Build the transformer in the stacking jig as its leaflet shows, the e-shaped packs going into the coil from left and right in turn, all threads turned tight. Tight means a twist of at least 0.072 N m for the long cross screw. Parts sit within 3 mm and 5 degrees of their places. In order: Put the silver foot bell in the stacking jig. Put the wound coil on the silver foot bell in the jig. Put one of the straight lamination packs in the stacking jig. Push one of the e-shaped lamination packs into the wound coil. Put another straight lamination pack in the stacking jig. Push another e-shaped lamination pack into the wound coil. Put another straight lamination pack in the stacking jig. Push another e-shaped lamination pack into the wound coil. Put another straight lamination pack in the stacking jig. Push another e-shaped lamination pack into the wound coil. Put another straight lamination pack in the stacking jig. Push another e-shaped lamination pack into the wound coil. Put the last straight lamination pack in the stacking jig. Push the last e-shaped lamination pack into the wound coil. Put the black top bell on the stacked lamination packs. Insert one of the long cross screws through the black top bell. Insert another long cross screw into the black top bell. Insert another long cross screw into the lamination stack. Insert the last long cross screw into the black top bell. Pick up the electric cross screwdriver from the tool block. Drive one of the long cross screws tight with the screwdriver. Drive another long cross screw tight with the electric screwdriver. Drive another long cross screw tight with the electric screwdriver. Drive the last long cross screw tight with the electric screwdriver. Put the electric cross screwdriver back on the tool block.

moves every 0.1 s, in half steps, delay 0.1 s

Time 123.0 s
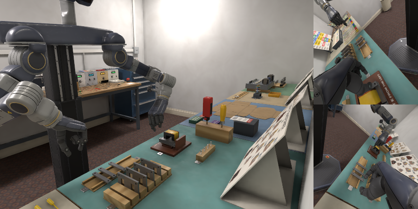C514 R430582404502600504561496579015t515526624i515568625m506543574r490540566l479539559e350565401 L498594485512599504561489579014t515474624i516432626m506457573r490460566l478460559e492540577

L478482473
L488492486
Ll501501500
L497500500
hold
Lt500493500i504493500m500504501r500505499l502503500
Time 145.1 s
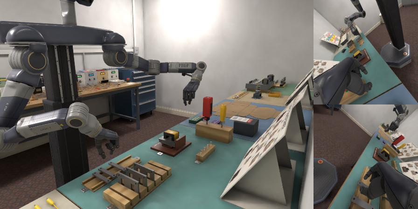C514 R447606441502600504561496579012t515528624i515565625m506544574r490540566l478539560e359577416 L547582554497600497562504579015t515474625i515432626m506457574r490460566l479461560e493530581

R495500496
hold
hold
hold
R485508486
R475520473
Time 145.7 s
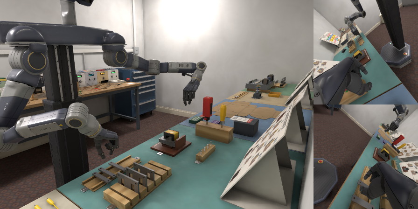C514 R447606441502600503561496579012t515528624i515565625m506544574r490540566l478539560e359577416 L547582554497600497562504579015t515474625i515432626m506457574r490460566l479461560e493530581

R470532467500500497500
R472540471
R482540481e477482487
R492534494e490484477
R497518500e498490480
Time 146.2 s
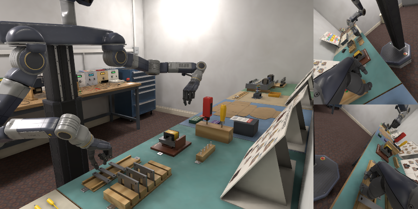C514 R441615434503600503561495579012t515528624i515565625m506544574r490540566l478539560e350573413 L547582554497600497562504579015t515474625i515432626m506457574r490460566l479461560e493530581

R498506499e501496493
hold
hold
Rt500504500i500496500
Rt500505500i501495500
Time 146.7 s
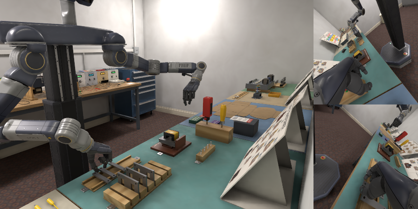C514 R441617434503600503561495579012t515528624i515565625m506544574r490540566l478539560e350571411 L547582554497600497562504579015t515474625i515432626m506457574r490460566l479461560e493530581

Rt500505500i501495500
Rt500504500i501495500
Rt499500500i500498500
Rt501512496i502488495m500500499r500500498l500500499
Rt503524490i504477489m500500497r500500497l501500497
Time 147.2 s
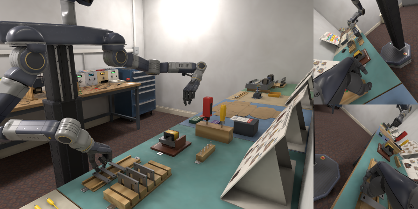C514 R441617434503600503561495579005t515532625i516560626m506544574r490540566l478539560e350571411 L547582554497600497562504579015t515474625i515432626m506457574r490460566l479461560e493530581

Rt504533485i506470484r500500497
R497496500i506471485m500500497r500500497l501501497
R497484500m500500497r500500497
R497468500m500500497r500500497l501500498
R498454499m500500497r500500497l500500498
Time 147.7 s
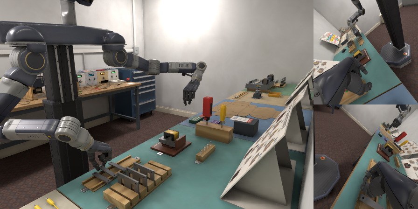C514 R441614434503600503561495579002t515534624i516558625m506544569r490540561l479540555e350571410 L547582554497600497562504579015t515474625i515432626m506457574r490460566l479461560e493530581

R498440499
R500420503m500500497r500501497l500500498
R509408512
R530420533499500502500m500500497r500501498l500501498
R551442555496500502500
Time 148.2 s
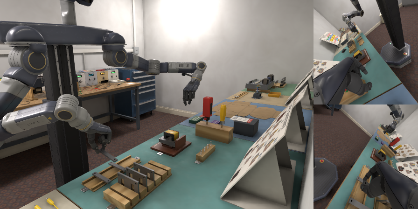C514 R443595436503600503561496579002t515534624i516558625m507544566r490541558l479540553e354571407 L547582554497600497562504579015t515474625i515432626m506457574r490460566l479461560e493530581

R567468570m500501498r500501499
R575488579496500499500
R579500584494500501500m500501499r499501499l500501499
R581502585494500501500
R581502585496500499500
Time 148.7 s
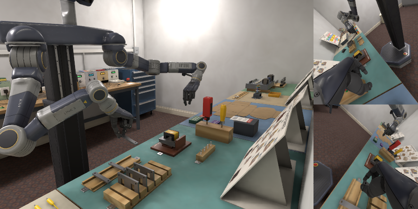C514 R465590458500600498561501579003t515534624i516558625m507546563r490542556l478542551e392572401 L547582554497600497562504579015t515474625i515432626m506457574r490460566l479461560e493530581

R583502585496500499500e622468509
R583504585496500499500e621462520
R583504585496500499500e614460536
R583502585494500498500e607458548
R583502585494500498500e599454559
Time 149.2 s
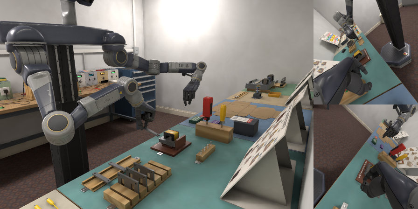C514 R488591481499600493561506579003t515534624i516558625m507546563r490542556l478542551e424561409 L547582554497600497562504579015t515474625i515432626m506457574r490460566l479461560e493530581

R583502582496500499500e588452569
R581502581496500499500e578450576
R575502573e565452576
R565500563497500498500
R550500544497500498500
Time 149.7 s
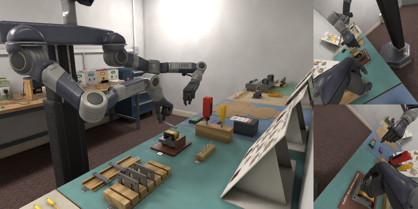C514 R507591501497599490561509579003t515534624i516558625m507546563r490542556l478542551e442551425 L547582554497600497562504579015t515474625i515432626m506457574r490460566l479461560e493530581

R532500527497500498500
R519500512
R509500505 L497498498
hold
hold
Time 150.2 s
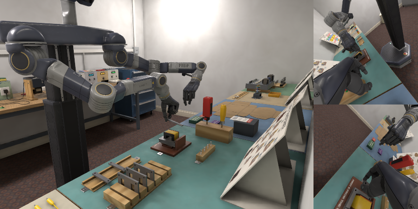C514 R514591507498599488561511578003t515534624i516558625m507546563r490542556l478542551e447545435 L547582554497600497562504579015t515474625i515432626m506457574r490460566l479461560e493530581

hold
hold
R498518496498502499500
R499540494498504499500
R496548489498508499500
R494544485500512497500
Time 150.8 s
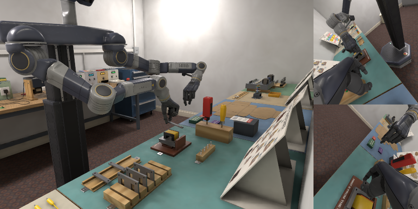C514 R514596507498599488562511577003t515534624i516558625m507546563r490542556l478542551e446547436 L547582554497600497562504579015t515474625i515432626m506457574r490460566l479461560e493530581

R494536485501512498500
R495530486500510500500
R497524490
R498520493498500499500
R501512493500496500500
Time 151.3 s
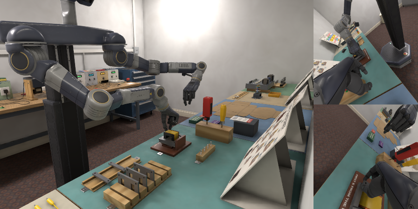C514 R514606503497599488569510572003t514534624i516558625m507546563r490542556l478542551e443552434 L547582554497600497562504579015t515474625i515432626m506457574r490460566l479461560e493530581

R502506494500494500500
R504500495
hold
hold
R501500496t503524490i504478490r500501500
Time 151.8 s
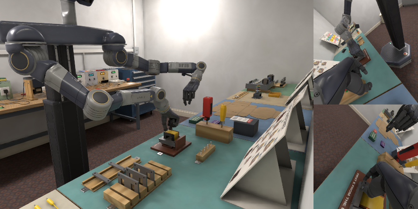C514 R514608503498599488567511574003t515534624i516558625m507546563r490542556l478542551e443552435 L547582554497600497562504579015t515474625i515432626m506457574r490460566l479461560e493530581

Rt501509498i501492498
Rt500499500i499501500r500499500
Rt499498500i499502500r500499500
Rt499497500i499502500
R498500496t499496500i500503500
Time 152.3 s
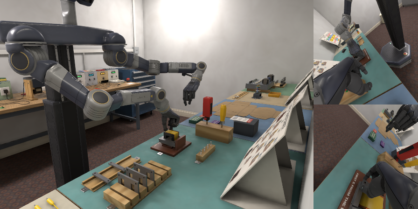C514 R515608502498599488567511573007t516532624i516562625m507546563r490542556l478542551e443552435 L547582554497600497562504579015t515474625i515432626m506457574r490460566l479461560e493530581

Rt499492500i500506499m500498504r500500503l501498504
Rt499492500i500505500m500499504r500499503l500499503
Rt499494500m500500505r500499507l501498505
R497498500501498498500t499496501m500500506l500500503
R496494502t500501500m500500503l500500503
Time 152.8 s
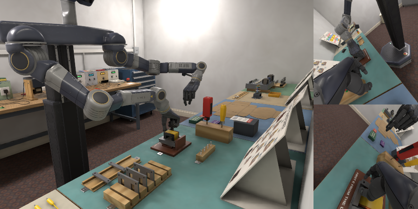C514 R515608502498599488567511574018t515524624i516568625m507544568r490540562l478540556e443552435 L547582554497600497562504579015t515474625i515432626m506457574r490460566l479461560e493530581

R492474507m500500502r500500502l500500502
R487450510500498500500m499500502r500500502e512480494
R483426502500492500500t500502500r500500502l501500501
R480414490500488500500m500500502l501500501
R477430477500490500500m500500502
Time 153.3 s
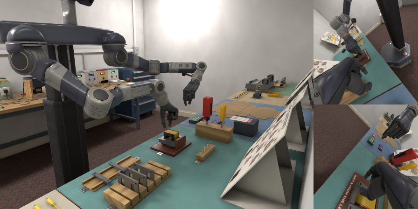C514 R512596503499599488564510577016t515525624i516568625m506544572r490540565l478540558e444549432 L547582554497600497562504579015t515474625i515432626m506457574r490460566l479461560e493530581

R476456472l500499501
R485480481
hold
hold
R497498500
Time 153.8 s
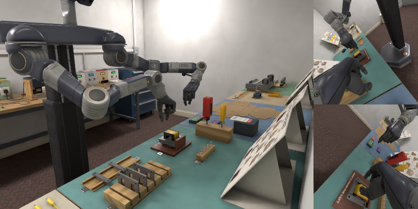C514 R509588498499599488561510578015t515526624i516568625m506544574r490540566l478539559e444548426 L547582554497600497562504579015t515474625i515432626m506457574r490460566l479461560e493530581

R496498499t500507500i504508500m500495500r500495498l502497500
Rt502520497i504510501m500499505
Rt502522495i504510500m499503508r500495499l502497501
Rt503522494i502511500m499503508r501497502l502498502
Rt502514495i501510499m499504508r501497502l502498503
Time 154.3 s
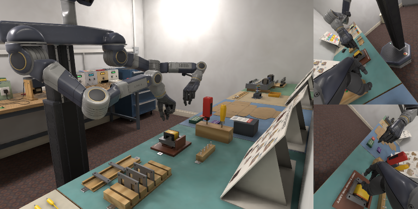C514 R509588498499599488561510578000t517546621i520578626m505544580r490535565l480535560e444548426 L547582554497600497562504579015t515474625i515432626m506457574r490460566l479461560e493530581

Rm500504508
Rm500505508l501500501
Rm500505508
Rm500506508
Rm500507507
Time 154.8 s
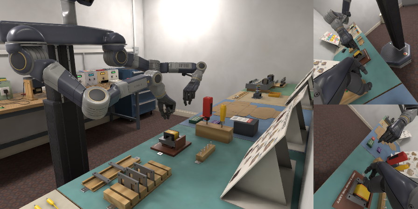C514 R509588498499599488561510578000t518556617i521587625m505550593r491533567l481534562e444548426 L547582554497600497562504579015t515474625i515432626m506457574r490460566l479461560e493530581

Rm500507507
Rm500508507
Rm500508506
R495498496m500509506
R488498476504500498500m499509505
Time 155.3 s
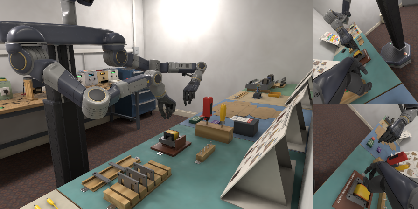C514 R509588498499599488561510578004t518556617i521587625m505563605r491533567l481534562e444548426 L547582554497600497562504579015t515474625i515432626m506457574r490460566l479461560e493530581

R478498447508500496500m499507505
R468500417511500493500m500505504e445536427
R460500398513500493500m500503504e426542420
R455500389515500491500m500503504e408548426
R454498386515500491500m500503503e401548438
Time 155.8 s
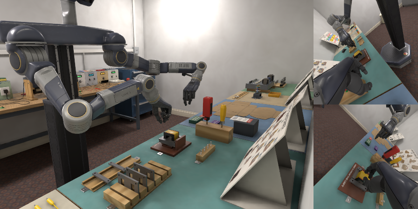C514 R502588479505600497561500579008t518556617i521587625m504572613r491533567l481534562e432556412 L547582554497600497562504579015t515474625i515432626m506457574r490460566l479461560e493530581

R454500386516498492500m500503503e399544454
R456500387516498492500m500503503e399538467
R456500387515500491500m500503503e404534481
R454500386515500491500m500503503e412528490
R456500384515498491500m500503503
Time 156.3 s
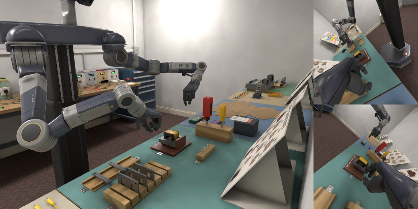C514 R491588449514598512560482578011t518556617i521587625m504577618r491533567l481534562e404568400 L547582554497600497562505579015t515474625i515432626m506457574r490460566l479461560e493530581

R456502384515498491500m500503503
R456502384516500492500m500503503
R456502384516500492500m500503503
R456504384515498491500m500504502e467494487
R456510387515498491500m500504502e476488482
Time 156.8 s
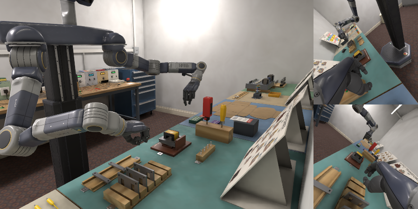C514 R480588419523594526558465574014t518556617i521587625m504583623r491533567l481534562e386573401 L547582554497600497562504579015t515474625i515432626m506457574r490460566l479461560e493530581

R460528398511500496500m500504502e485488483
R467546416507500498500
R477548442
R486538466
R491522485
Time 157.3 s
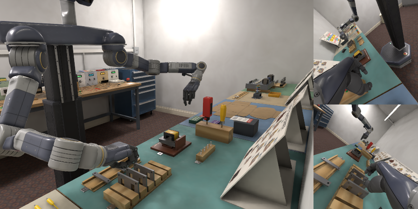C514 R472597396526590534556457571016t518556617i521587625m504587625r491533567l481534562e382570398 L547582554497600497562504579015t515474625i515432626m506457574r490460566l479461560e493530581

R495508494
hold
hold
hold
R497514500
R497530500
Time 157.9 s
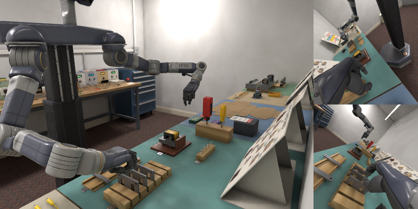C514 R471599395526591533556458572016t518556617i521587625m504587625r491533567l481534562e382570397 L547582554497600497562504579015t515474625i515432626m506457574r490460566l479461560e493530581

R498538503
R499538502
R497534500 L497498500
R497526500
R497516500
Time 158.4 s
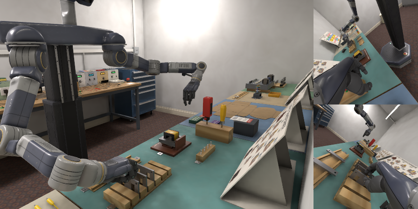C514 R471609395526591533556458572016t518556617i521587625m504587625r491533567l481534562e383572399 L547582554497600497562504579015t515474625i515432626m506457574r490460566l479461560e493530581

hold
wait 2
R497498500
Rt502507496i501493501m500493500
Ri501491501m500490500
Rt502508494i501491501m500490500
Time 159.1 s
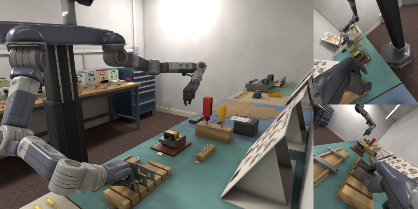C514 R471611395526591533556458572009t519559615i521583626m504583625r491533567l481534562e383572400 L547582554497600497562504579015t515474625i515432626m506457574r490460566l479461560e493530581

Rt502509493i500490500m500491500
Rt503510492i500490500
Rt503510492i500490500m500495500
Rt502510491i499489499m499492499
Rt502511491m499491498
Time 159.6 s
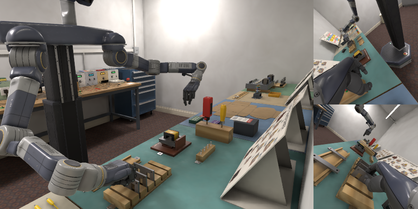C514 R471611395526591533556458571000t520562613i522576627m504575626r491533567l481534562e383572400 L547582554497600497562504579015t515474625i515432626m506457574r490460566l479461560e493530581

Rt502513490m500490497
Rt502514490m501490496
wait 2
R497478500
R497454500e494492488
R498436499e492488484
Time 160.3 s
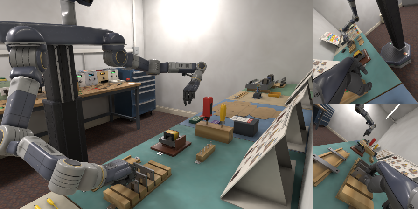C514 R471609395526591533556458572000t520561613i521574626m504573625r491533567l481534562e383572400 L547582554497600497562504579015t515474625i515432626m506457574r490460566l479461560e493530581

R497426500e494488485
R499410507499506504500e493490487
R501400516497516510500e489490489
R504416531494532521500
R507442546491546528500
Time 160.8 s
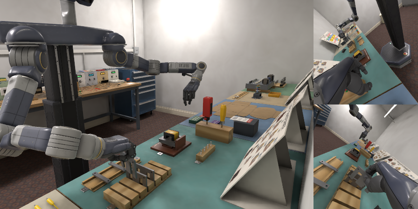C514 R471588397524592530561462569000t521561614i521575627m504571625r491533567l481534562e381569396 L547582554497600497562504579015t515474625i515432626m506457574r490460566l479461560e493530581

R508462552490552533500
R508472552491552534500
R511478551493552532500
R512480550495554532500
R512482550500554533500
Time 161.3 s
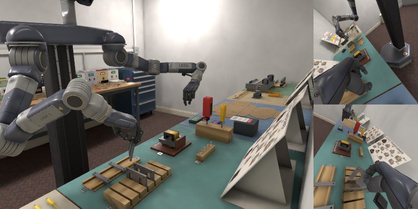C514 R473578409505599514593490535000t521561614i521575627m504571625r491533567l481534562e381569396 L547582554497600497562504579015t515474625i515432626m506457574r490460566l479461560e493530581

R515484549503554532500
R515488549505554532500
R516490548509556530500
R514492547512556530500e576472501
R516492545514556528500e571476507
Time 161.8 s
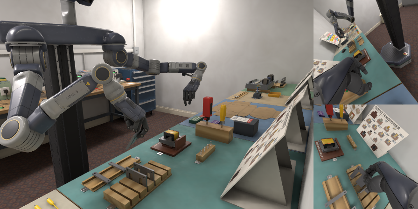C514 R477575423483596520597520486000t521561613i521575627m504571625r491533567l481534562e399562392 L547582554497600497562504579015t515474625i515432626m506457574r490460566l479461560e493530581

R517496543516556525500e564486519
R517498543520556523500e552484515
R514500544522556520500e538474499
R514502541522556517500e527466488
R514506541523558516500e519480495
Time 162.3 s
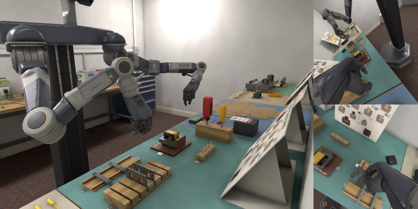C514 R482574436478586546570547447000t521562613i521575627m504571625r491533567l481534562e415556394 L547582554497600497562504579015t515474625i515432626m506457574r490460566l479461560e493530581

R515508539524558511500e515504514
R514510541527558508500e505526526
R512512540528558506500
R511514541528556504500
R512516543530556501500
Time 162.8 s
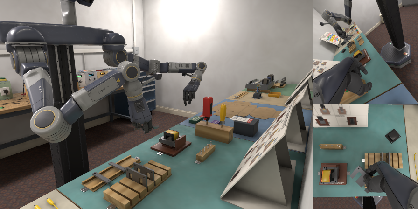C514 R488576450505568573526569433000t521562613i521575627m504571625r491533567l481534562e416561400 L547582554497600497562504579015t515474625i515432626m506457574r490460566l479461560e493530581

R512522543532556497500
R511526544532554495500
R510532546532552492500
R511538544530550491500
R512548543525542491500
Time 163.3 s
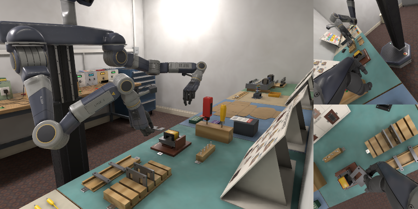C514 R493582461542547578501585448000t521562613i521575627m504571625r491533567l481534562e408573411 L547582554497600497562504579015t515474625i515432626m506457574r490460566l479461560e493530581

R515558539518532494500
R512560530511518496500
R511556519
R509548512
R505538509500500500500
